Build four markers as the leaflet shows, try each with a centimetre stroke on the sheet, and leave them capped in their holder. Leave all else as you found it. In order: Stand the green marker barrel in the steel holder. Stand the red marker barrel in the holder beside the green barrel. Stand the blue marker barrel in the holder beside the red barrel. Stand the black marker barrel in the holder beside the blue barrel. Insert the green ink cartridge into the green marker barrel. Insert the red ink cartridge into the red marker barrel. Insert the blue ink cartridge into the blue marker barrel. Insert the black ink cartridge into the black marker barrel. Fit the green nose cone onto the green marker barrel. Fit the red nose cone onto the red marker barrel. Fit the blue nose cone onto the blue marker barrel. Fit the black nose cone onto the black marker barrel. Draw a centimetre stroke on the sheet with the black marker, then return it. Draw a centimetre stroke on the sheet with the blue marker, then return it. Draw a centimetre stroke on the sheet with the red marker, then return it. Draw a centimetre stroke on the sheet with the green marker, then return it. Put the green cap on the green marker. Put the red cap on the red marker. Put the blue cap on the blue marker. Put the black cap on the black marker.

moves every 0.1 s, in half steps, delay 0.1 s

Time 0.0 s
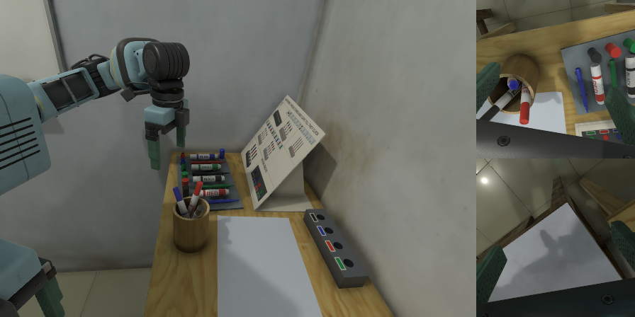C530 R449584277499600500528500596110e441539201 L468578382499600500528500596110e411547428

hold
R500496500 L500496500
R500488500e500500503 L500488500e506500500
R500478500e500494503 L500478500e507496502
R500468500e497484506 L500468500e507488502
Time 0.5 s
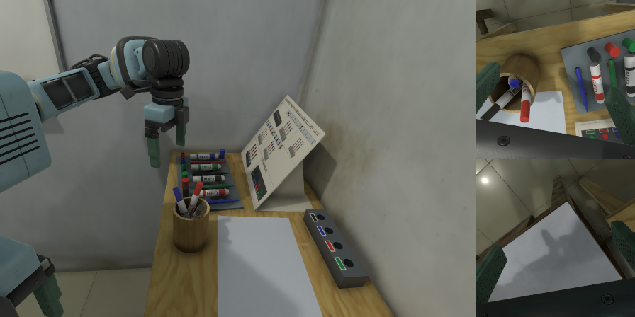C530 R449581277500600500528500596110e441539201 L468575382500600500529500596110e412547428

R500458500e496476504 L499458501500500500500e507480499
R500450500e496470504 L500450500e508474500
R500458500499500499500e496472504 L500460500e507476499
R500468500e496476504 L500468500e506476500
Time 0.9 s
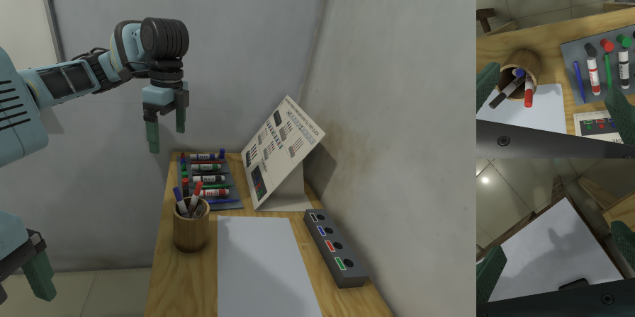C530 R449573277500600500528500596110e440534202 L468567382500600500529500596110e414543428

R500462500e496470501 L500462500e504472499
R500464500e496470501 L500462500e501470499
R500470500e496474501 L500468500e500474500
R500472500e496476501 L501472499e501476499
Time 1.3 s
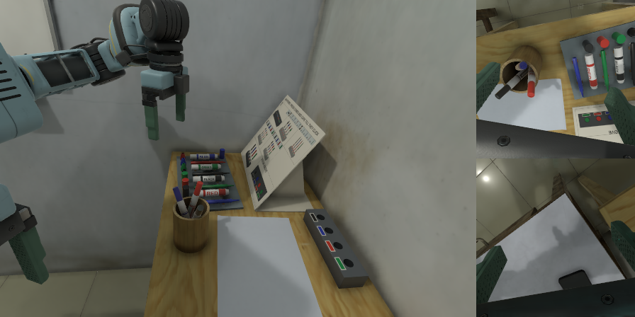C530 R449564277500600500528500596110e439527203 L468559382500600500529500596110e415536427

R500470500e494474500 L501472499500500497500e500476500
R500466500e494470500 L500466500e500472500
R500466500e494468500 L499466501e500468500
R500468500e494470500 L500468500e500470500
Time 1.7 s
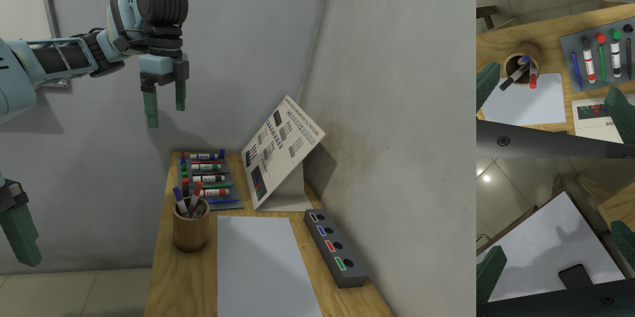C530 R449557277500600500528500596110e438520203 L468552382501600500529500596110e415530427

R500470500e494472500 L500470500e500472500
R500470500e493472501 L500470500e500472500
R500464500e492466500 L500464500e500464500
R500460500500500497500e490460501 L500460500e499458501
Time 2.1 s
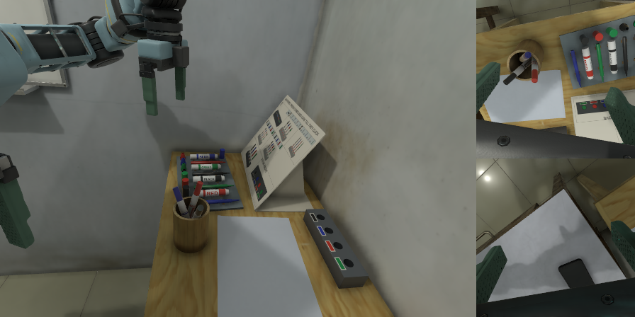C530 R449551277500600500528500596110e437516203 L468546382501600500529500596110e415525427

R500460500e490462501 L500460500e497458500
R500464500e489464503 L500462500e497460500
R500462500e486460502 L500462500e496456501
R500456500e483456502 L500456500e493448501
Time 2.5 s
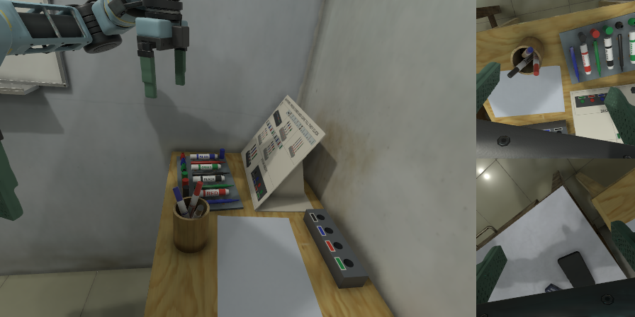C530 R449543278502600500528500596110e435508204 L468537382501600500529500596110e415516427

R499456499e482456504 L499456499e493444501
R499462499e480460505 L500460500e491444503
R500472500500500503500e477466505 L500470500e489444503
R500482500e477476505 L500482500500500503500e489450503
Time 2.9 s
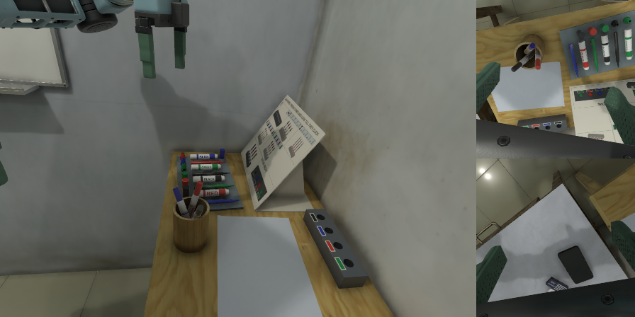C530 R449534277501600500528500596110e431498204 L468528382501600500529500596110e413504428

R500496500e487496504 Le496470501
R501504499501500501500e499512501 L503502500
hold
R501494501
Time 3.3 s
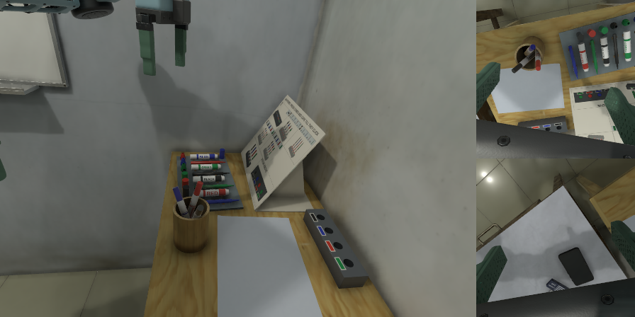C530 R449533277499600500528500596110e428497205 L468528382499600500529500596110e412498428

hold
hold
B500501498
B499505490
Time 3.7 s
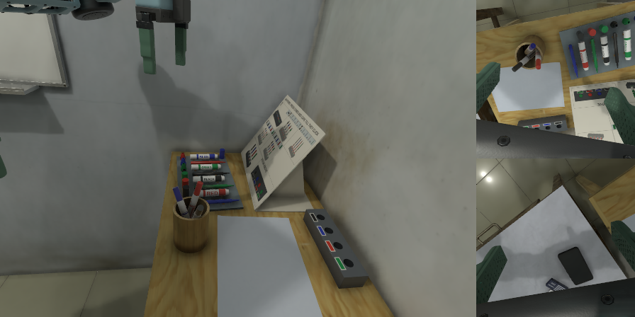C530 R449533277500600500528500596110e428497205 L468527382500600500529500596110e413498428

R500498500 B498511479
B497517468
B496522458
B496526449
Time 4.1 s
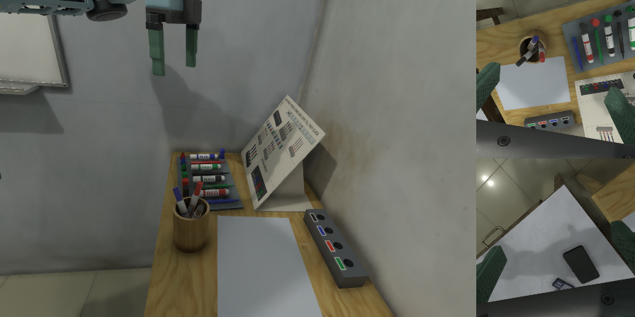C530 R448533276500600500536500593110e421497206 L477527378500600500537500593110e425498429

B496530441
B495533436
B495535432
L499500502500500500500 B495536429
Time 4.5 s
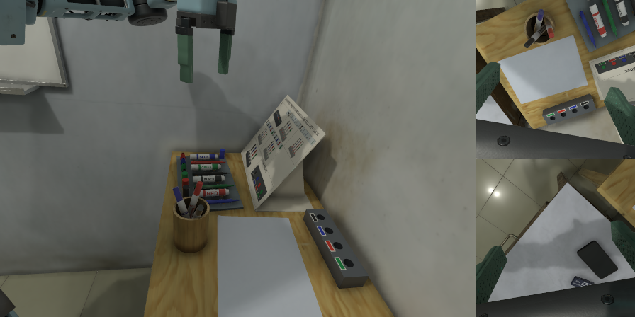C530 R447533274500600501551500586110e411497208 L491527370500600500552500586110e445498429

B495536428
B495536430
B495535433
B496532437
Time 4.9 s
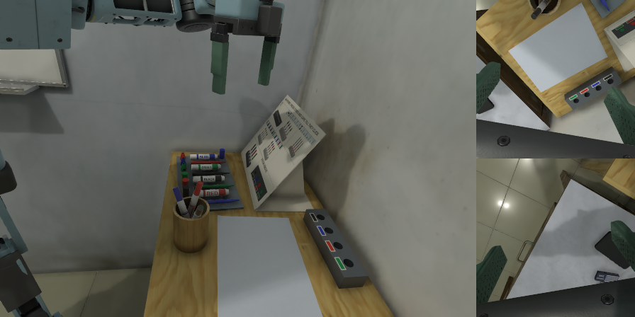C530 R444533271500600500568500573110e395497215 L508527356499600501569500573110e476498423

B496529442
B496526450
B496521459
B497516469
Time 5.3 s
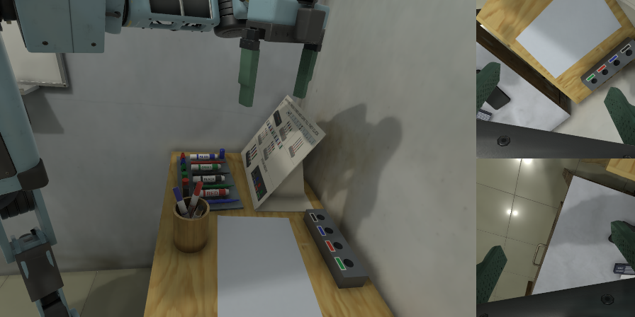C530 R442533270500600500579500561110e383497223 L519527343500600501580500560110e499498414

B498510479
B499504491
hold
hold
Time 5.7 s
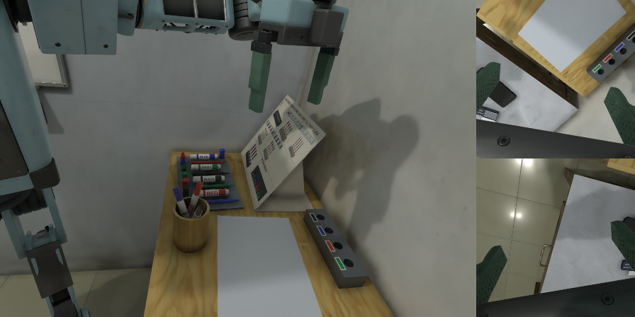C530 R441533269500600500582500557110e379497226 L521527338500600501583500556110e507498409

hold
hold
hold
E513503
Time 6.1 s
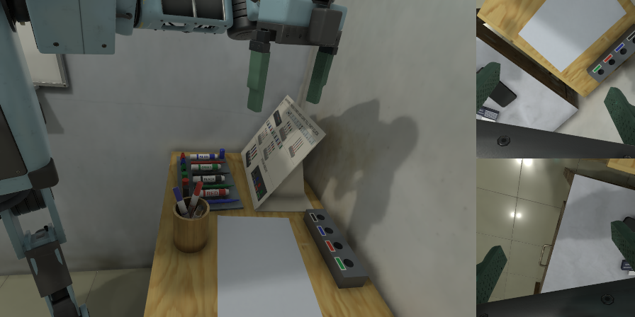C530 R441533269500600500582500557110e379497226 L521527338500600500583500556110e507498409

E536507
E558511
E564512
E547509
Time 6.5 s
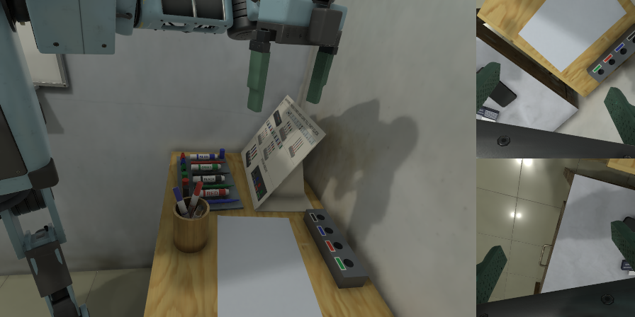C530 R441533269500600500582500557110e379497226 L521527338500600500583500556110e507498409

hold
hold
hold
hold
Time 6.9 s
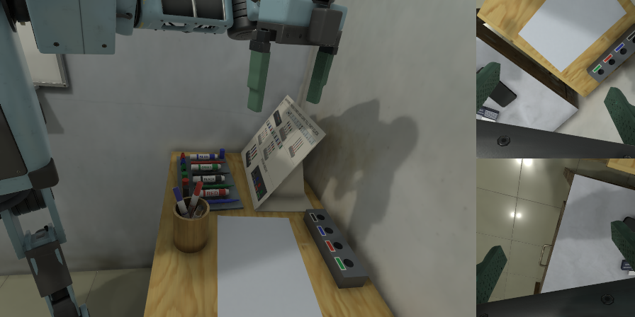C530 R441533269500600500582500557110e379497226 L521527338500600500583500556110e507498409

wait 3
Re496480498
Re491458496
Re490448498
Re489446500
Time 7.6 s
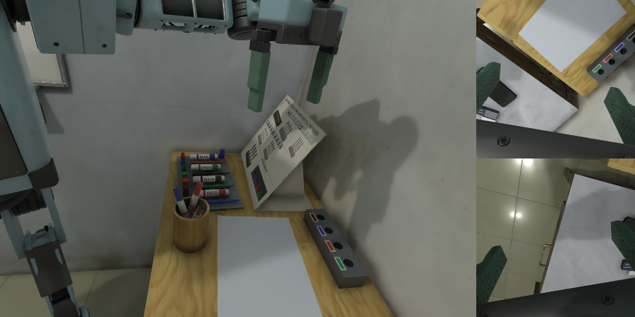C530 R441533269500600500582500557110e378490226 L521527338500600500583500556110e507498409

R506502502504504500500e494452504
R523512512514516502500
R542524525527528503500
R556534533539538506500
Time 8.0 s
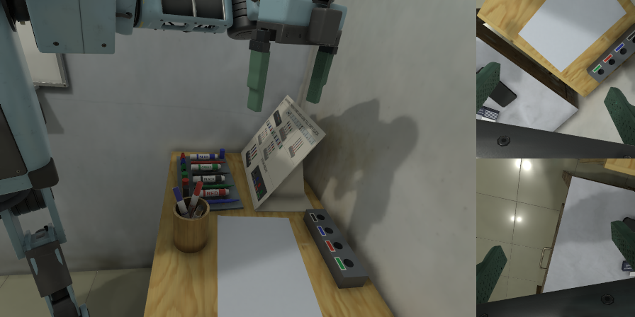C530 R443534270499600505585498553110e378485227 L521527338500600500583500556110e507498409

R561536535545544506500
R563534536548548505500
R559530534546548505500
R557528534546548505500
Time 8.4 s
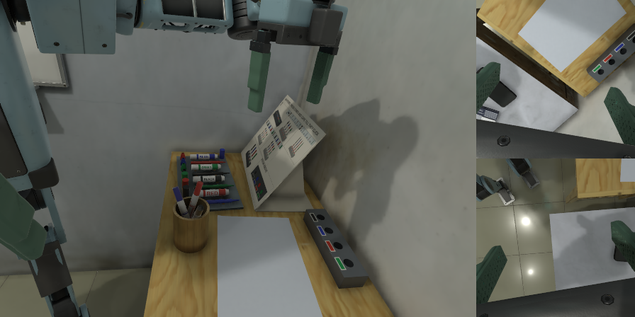C530 R455541278501593536597491522110e383498229 L521527338500600500583500556110e507498409

R558528532546548505500e503560508
R557526529546548505500e500558509
R557524529548548505500
R558522527548548505500
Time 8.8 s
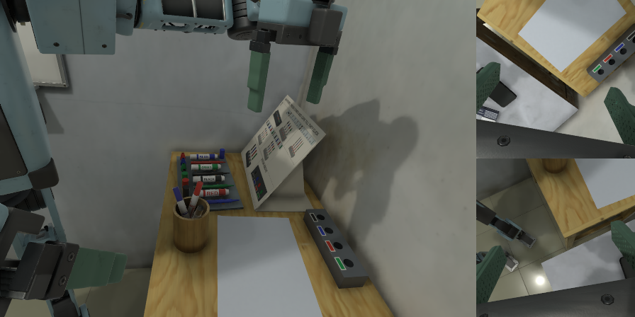C530 R469547285517574565598496478110e385514233 L521527338500600500583500556110e507498409

R557522525546548505500
R558522523546550505500
R558522523546548505500
R560524522548548505500
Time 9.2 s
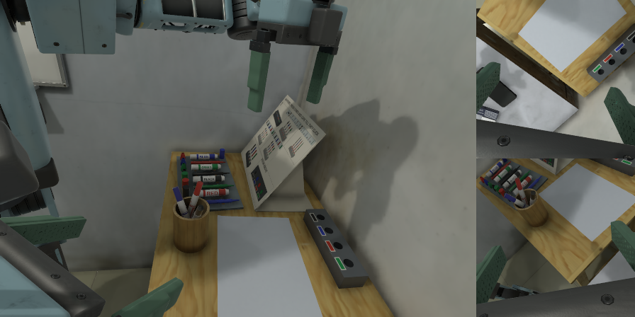C530 R480551290537553576586511450110e384525236 L521527338500600500583500556110e507498409

R560524522548548505500
R562524523546548505500e499558539
R566526520546548505500e502550545
R569530521545548506500e510550557
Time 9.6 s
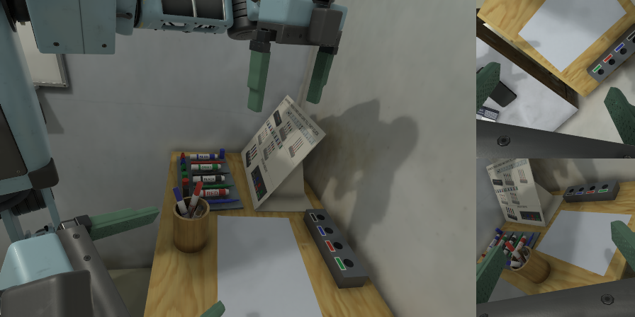C530 R494557295562529573563537432110e383539243 L521527338500600500583500556110e507498409

R567532520543548506500e514550569
R557526518535540504500
R543518512525528502500
R522510505513514501500
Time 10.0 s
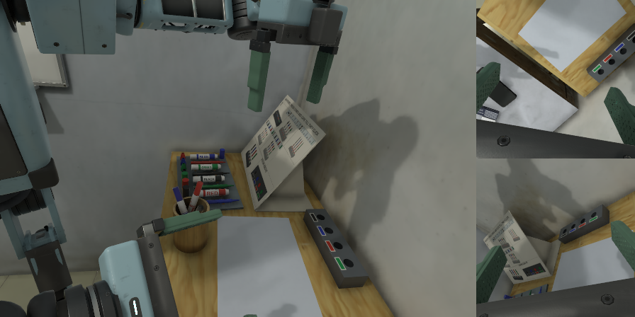C530 R508563299583512555538561430110e386548257 L521527338500600500583500556110e507498409

hold
hold
R500500500
hold
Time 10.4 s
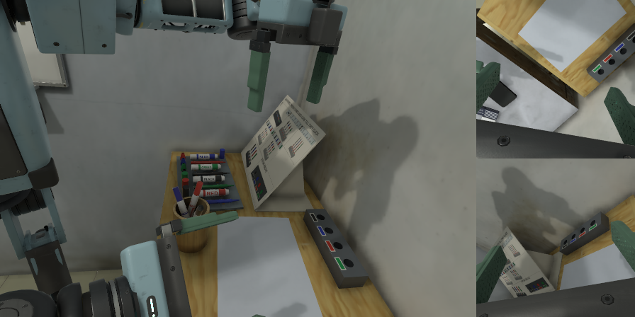C530 R510564299586510551533565432110e387550261 L521527338500600500583500556110e507498409

L502500496501500498500
L505496485501498494500
L511490470499494487500
L515486456497492481500
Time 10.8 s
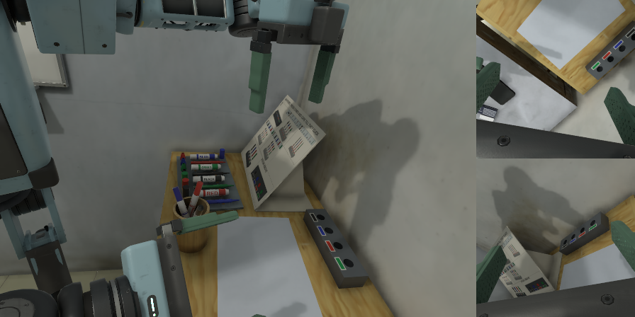C530 R510564299586510551533565432110e387550261 L523526335505600501581496558110e508494407

L517482446495490476500
L519478441493488471500e506436466
L522474435493488466500e503420462
L524470434491490466500e498416460
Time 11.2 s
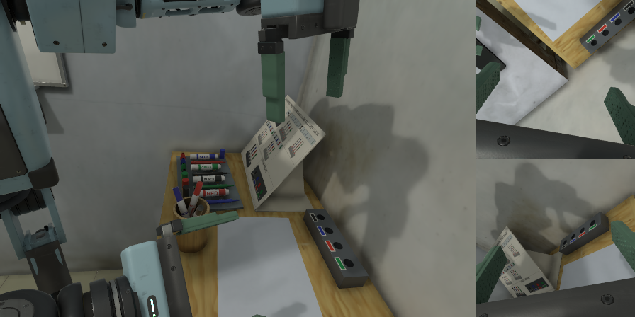C530 R511564299586510551533565432110e387550261 L526522324522598498575484564110e510485402

L523470436489490465500e492418457
L522466440486492466500e486420461
L519466447486494468500e480424465
L515470456486496472500e477432468
